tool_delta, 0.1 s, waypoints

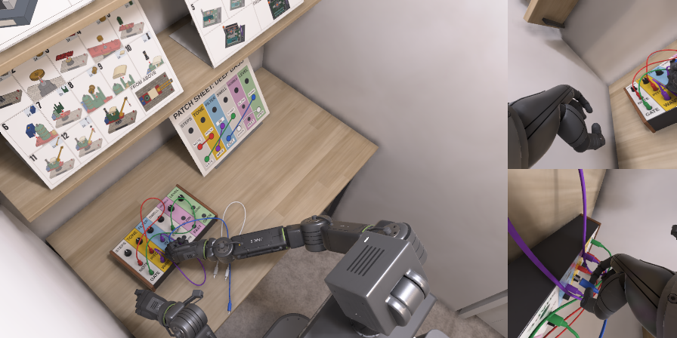R -206 1288 467, -68 32 66, -71 -3 -71, 2, tips 17 28 90, 18 47 91, 6 38 53, -9 36 46, -18 35 42. L -229 1180 256, -30 94 15, 84 34 -41, 12, tips 14 -22 90, 14 -57 92, 5 -37 62, -8 -34 55, -18 -33 50. Base. Camera 2187, 5 86 51, 100 -6 0

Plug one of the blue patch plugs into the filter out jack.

R506497502502500495498t500508497i500492495m500500500r500500500l499500499 L501500500501500501501t498500500i500500500m500500500r500500500l500500500 B500500500
